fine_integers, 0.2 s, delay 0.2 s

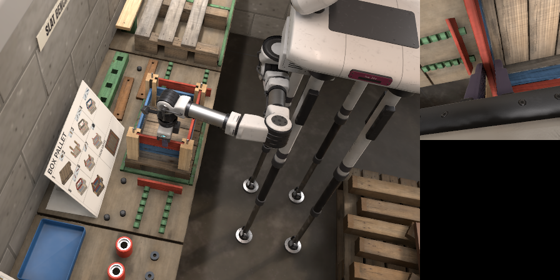R 577 319 204, 0 0 -100, 0 -100 0, 17. Base. Camera 413 1268 1583, 0 -59 -81, -98 -17 12
57694,31868,20442,-31387,-57,50,1698,0,0,0

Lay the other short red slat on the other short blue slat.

57671,31858,21046,-31398,-55,39,1987,1,-17,1
